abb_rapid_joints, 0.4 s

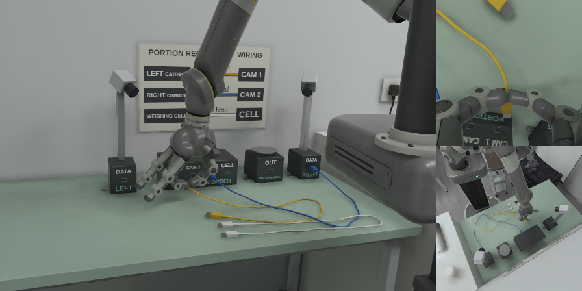R joints -41 48 -4 102 0 21 -83, 531 361 845, 16 10 -98, -37 93 4, 0, tips 0 -15 158, 30 117 164, 0 7 160, -30 118 163. Torso joints 828. Camera -497 476 1225, 95 -18 -25, -17 -98 4
MoveAbsJ [-40.8,48.4,-3.6,102.5,-0.4,21.4,-82.9], vmax, fine, tool0;
g_MoveTo 0.0;
Set_thumb [0.0,-14.8,157.7];
Set_index [30.3,116.6,164.1];
Set_middle [0.0,7.0,160.4];
Set_ring [-30.3,117.6,163.2];
Set_torso [827.8];

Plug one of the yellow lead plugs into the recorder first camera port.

MoveAbsJ [-45.0,53.8,-9.5,93.0,1.8,28.7,-73.0], vmax, fine, tool0;
Set_thumb [0.0,-10.6,155.2];
Set_index [30.3,117.9,162.7];
Set_middle [0.0,-0.1,156.2];
Set_ring [-30.3,117.3,163.8];
